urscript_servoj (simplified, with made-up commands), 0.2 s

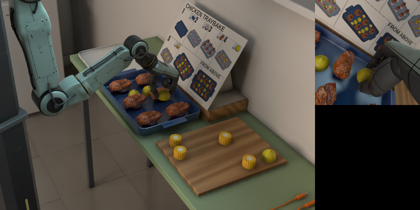R joints 19 -2 117 -4 -78 7, 529 -151 931, 0 0 -100, 90 -44 0, 24, tips 19 27 148, 19 86 150, 8 54 75, -13 52 67. Torso joints 745. Base. Camera -662 -1079 1900, 64 52 -56, 64 -77 2
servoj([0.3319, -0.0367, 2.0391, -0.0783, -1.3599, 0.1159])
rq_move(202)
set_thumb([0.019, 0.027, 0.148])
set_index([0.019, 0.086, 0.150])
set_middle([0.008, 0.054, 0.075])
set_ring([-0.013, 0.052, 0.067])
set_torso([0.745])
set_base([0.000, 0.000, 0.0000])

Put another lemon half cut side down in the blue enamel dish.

servoj([0.3347, -0.0408, 2.0299, -0.0747, -1.3468, 0.1155])
rq_move(236)
set_thumb([0.020, 0.036, 0.147])
set_index([0.021, 0.077, 0.148])
set_middle([0.008, 0.053, 0.076])
set_base([0.000, 0.000, -0.0005])
